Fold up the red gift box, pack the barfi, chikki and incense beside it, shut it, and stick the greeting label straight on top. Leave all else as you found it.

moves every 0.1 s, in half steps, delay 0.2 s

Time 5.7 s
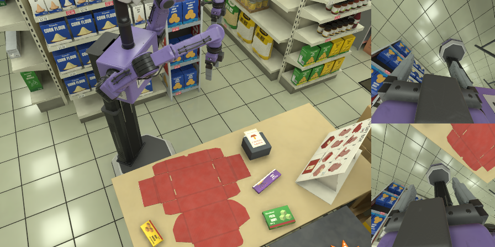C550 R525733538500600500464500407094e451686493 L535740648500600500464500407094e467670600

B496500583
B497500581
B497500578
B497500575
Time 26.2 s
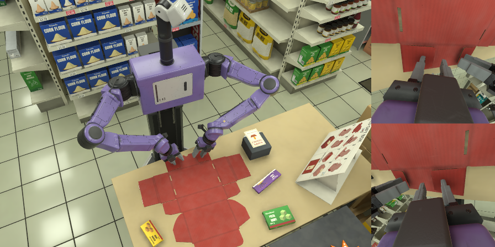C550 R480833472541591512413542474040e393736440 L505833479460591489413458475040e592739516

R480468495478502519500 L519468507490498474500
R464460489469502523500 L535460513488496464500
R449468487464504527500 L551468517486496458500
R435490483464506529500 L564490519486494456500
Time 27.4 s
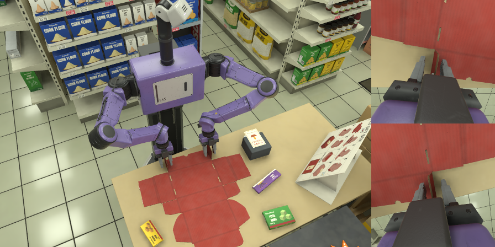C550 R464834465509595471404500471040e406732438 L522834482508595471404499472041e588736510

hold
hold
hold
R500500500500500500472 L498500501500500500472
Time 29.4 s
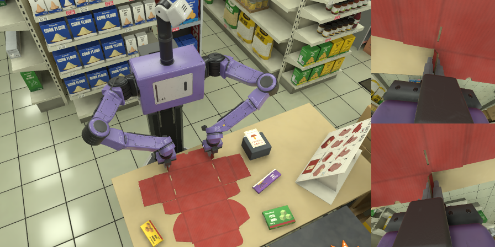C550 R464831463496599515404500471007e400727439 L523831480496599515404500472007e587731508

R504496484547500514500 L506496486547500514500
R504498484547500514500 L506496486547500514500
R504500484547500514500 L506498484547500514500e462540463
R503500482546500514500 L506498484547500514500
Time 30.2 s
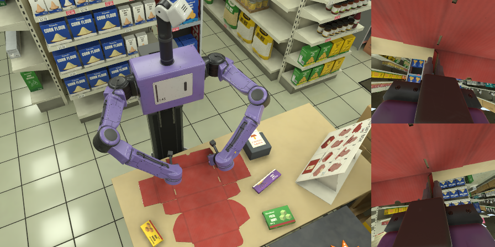C550 R466828458481573565404500472007e409738438 L524829475480573565404500471007e576740497

R503514482530498510500 L507512481531502508500
R505524480 L507522479
R504534478 L509532479
R504540478 L509538479
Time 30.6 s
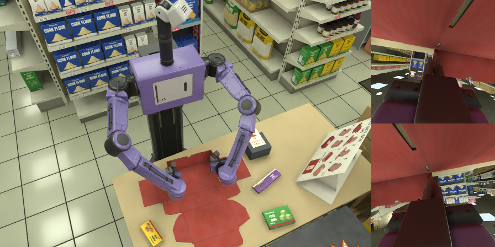C550 R467829455476554581404500472007e419747439 L525829472476553581404500471007e565748490

R502536485 L506534484
hold
hold
R497510503
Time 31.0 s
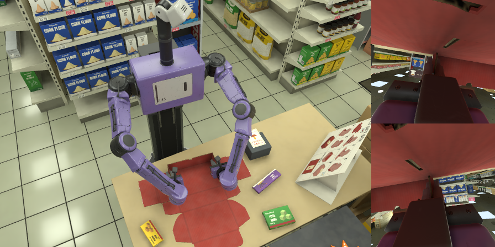C550 R468833452476553581404500472008e424751440 L526833469476552582404500472008e559753489

R497504503 L501502502
R497500503498500501520 L501496502498500499520
R497498503
hold
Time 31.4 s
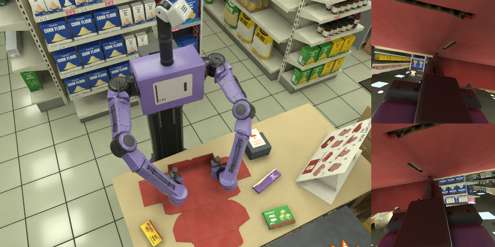C550 R468833452476554581404500472018e423751440 L526833469476553581404500472011e560753489

hold
R501494498498500499503 L501494498498500499503
R504478486486500496500e477476494 L504478486484500496500
R508456471471500492504 L509456473471500492504e543442511
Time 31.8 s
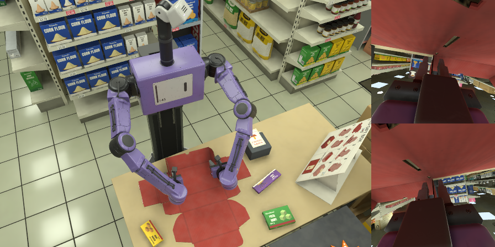C550 R467832452476555580404500472030e423750440 L526832469476554581404500472030e561752489

R511438459459500489500 L511438459459500489500e556424522
R511432451456500485500 L516432454455500488500e555424524
R504454441456500483500 L529454448454498490500
R494482427456502483503 L546482443454498492503
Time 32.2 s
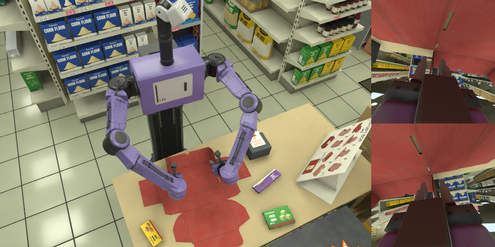C550 R469825447479568570404500472034e418743438 L528825464479568570404500472034e566744490

R485502417457502481500 L555502439454496492500
R484508413457502481500 L561510435454496492500
R482510414457502481500 L561510435452498493500
R482510414455504481503e446490507 L561510437452498493503e537494535
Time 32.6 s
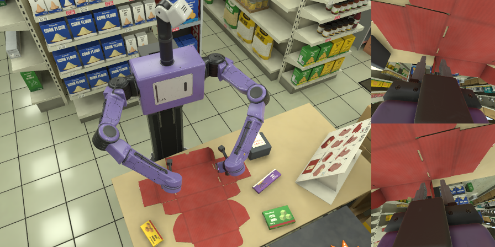C550 R468822434488586550404503472037e409734438 L535821454483586549404497471037e574736495

R484512415455504480500 L559510438452498493500e540500539
R486518415455502480500 L557518436452496493500
R491540411455502481500 L555542430454498490500
R496562412458500485500 L550564428456498490500
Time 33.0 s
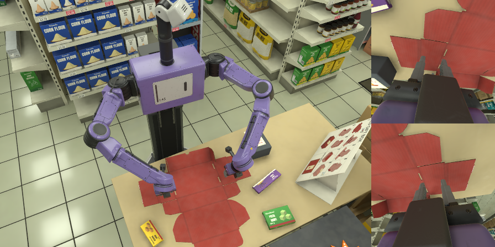C550 R465823419499597526404507473040e400731439 L546823443486596523405493471040e580734501

R500570434470500490500 L536570444469500492500
R503562460482500495500 L521562463482500495500
R503546482 L508546483
R501532496e510526497 L501532496
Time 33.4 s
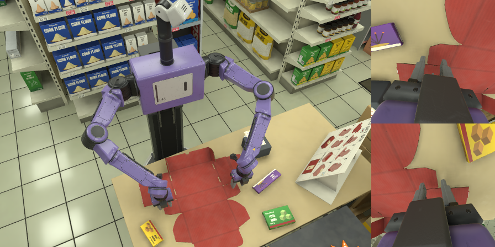C550 R464833406508600505405509471040e397734439 L554833432491600500404491472040e582738503

L498518501
R501508502
hold
hold
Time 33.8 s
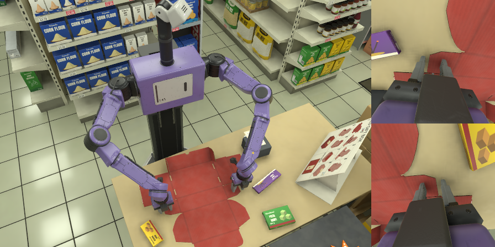C550 R465838405508600502405508471040e399738439 L554838431492600498404492472040e581741502

R511504501 L493504498
R520504505 L486504496
R526504505 L481502493
R524500506 L479500493
R518492503 L486492494
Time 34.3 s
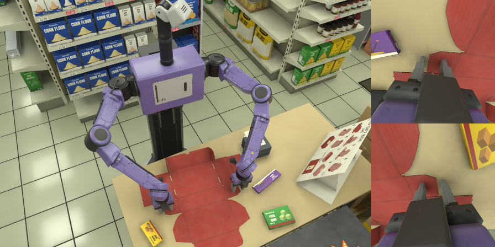C550 R466838405508600502404508471041e400738439 L554838431492600498404492472040e580741501

R513480503 L488480495
R518464505 L482464495499500502500e505488505
R526452509 L474452495
R534444511 L464446491
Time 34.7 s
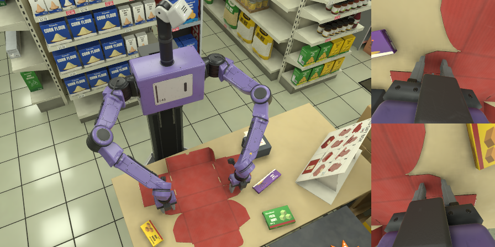C550 R468837405507600502404507472042e402738439 L552837430493600499404493472042e579740500

R544444515e506476500 L456444490
R557446517503500489507e506482500 L441448483497500511500
R568454520505500482500e508494498 L430454480497502518500
R580468525509500473500e506506498 L419468477493502527500e496504495
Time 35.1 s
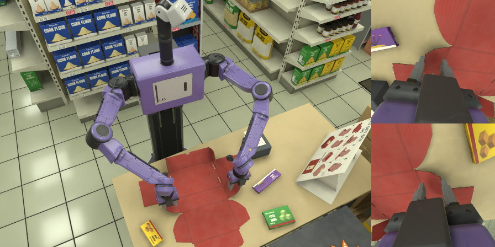C550 R471828406506600502404506472042e403732439 L549827429494600498404494471042e580736500

R588484525512500468500e506518498 L412484475493502533500e497516497
R589506527512500463500e506536498 L412506475490500538500e498540499
R586526526512500461500 L414526476491500540500
R571552522511500466500 L430552480491500536500
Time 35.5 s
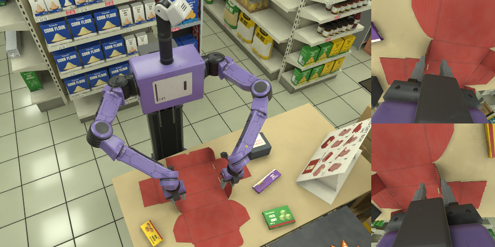C550 R483819410517598505406518472040e404731438 L537819426483598495406482472040e579734499

R552574514509500474500 L448574486495500526500
R533574507505500482500 L468576488495500518500
R516564504503500489500e509550504 L484564496497500511500
R503542503e503536503 L496542501
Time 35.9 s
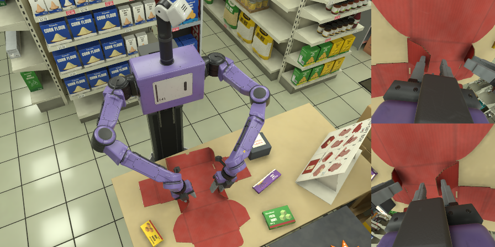C550 R496825414536593511411537474040e406739438 L524825422464593490411463474040e577742498

R499522502
L500506500
hold
hold
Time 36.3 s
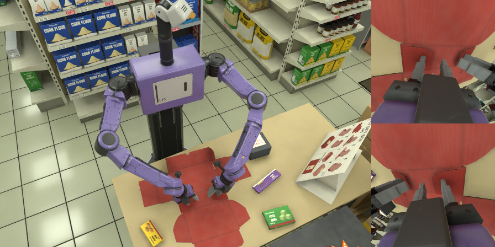C550 R498833414540591512413542474039e407746439 L522833421460591489413458474039e575748498

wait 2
R498502499501500502500 L502502501
R491486496497500511500 L509486502503500489500
R480468495494500523500 L518468505506500477500
R464460489490500530500 L536460511510500468500e497448490
R448468486489500534500 L552468516511500466500e498452494
